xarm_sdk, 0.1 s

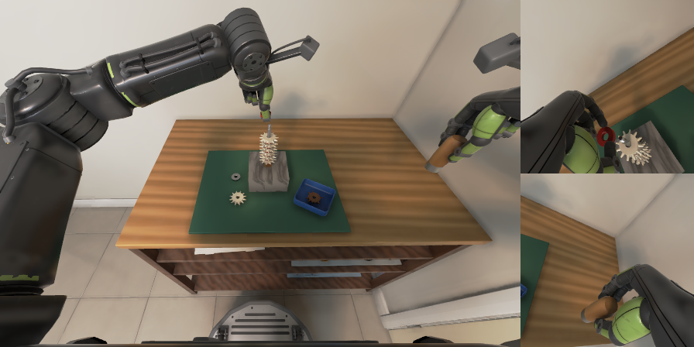R 370 -360 1110, 0 1 -100, 91 -41 0, 19, tips 14 28 124, 24 65 126, 5 60 124, -10 43 56, -22 42 51. L 554 -21 1066, 0 -13 -99, -100 0 0, 12, tips 17 -28 107, 18 -65 107, 6 -44 67, -10 -41 59, -21 -41 53. Base. Head 0 49. Camera 101 -3 1348, 66 0 -75, 0 -100 0
right.set_servo_cartesian([369.6, -359.7, 1109.8, 180.0, -0.6, 66.1])
right.set_gripper_position(171)
right.move_thumb(14.3, 28.0, 124.3)
right.move_index(23.9, 64.6, 125.6)
right.move_middle(5.5, 60.0, 123.9)
right.move_ring(-9.8, 43.2, 55.7)
right.move_little(-22.3, 42.0, 50.5)
left.set_servo_cartesian([553.8, -21.2, 1065.9, 179.9, -7.4, -90.0])
left.set_gripper_position(104)
left.move_thumb(17.1, -27.6, 106.8)
left.move_index(17.9, -64.8, 107.4)
left.move_middle(6.2, -43.9, 66.8)
left.move_ring(-10.3, -41.5, 59.0)
left.move_little(-21.4, -40.9, 53.4)
base.move(0.0, 0.0, 0.0)
head.move(-0.1, 48.6)

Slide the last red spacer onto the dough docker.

right.set_servo_cartesian([369.6, -359.5, 1110.1, 180.0, -0.6, 66.0])
right.set_gripper_position(38)
right.move_thumb(17.8, 49.3, 117.4)
right.move_index(21.1, 47.2, 119.1)
right.move_middle(5.5, 54.4, 121.3)
right.move_ring(-9.9, 43.4, 55.6)
right.move_little(-22.1, 42.0, 50.5)
left.set_servo_cartesian([553.8, -20.8, 1065.6, 180.0, -7.5, -90.1])
left.set_gripper_position(74)
left.move_thumb(16.7, -29.0, 106.1)
left.move_index(18.4, -61.7, 106.1)
left.move_middle(6.2, -43.9, 66.3)
left.move_ring(-9.7, -41.0, 58.8)
left.move_little(-20.9, -40.2, 53.7)
base.move(0.0, -0.1, 0.0)
head.move(0.0, 48.6)
